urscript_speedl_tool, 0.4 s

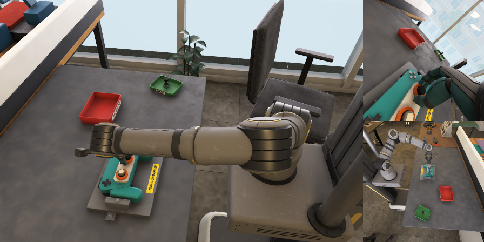R -150 619 485, -1 100 -1, 13 1 99, 26, tips 12 22 104, 20 60 105, 5 61 104. Base. Camera 1560, 1 70 72, 100 -1 0

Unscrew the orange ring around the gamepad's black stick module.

speedl(in_tool([-0.005, 0.000, 0.000, 0.01, -0.03, -2.19]), a=5)
rq_move(222)
set_thumb([-0.001, 0.003, -0.003])
set_index([0.000, -0.003, 0.000])
set_middle([0.000, 0.000, 0.000])
set_base([0.000, 0.000, 0.000])
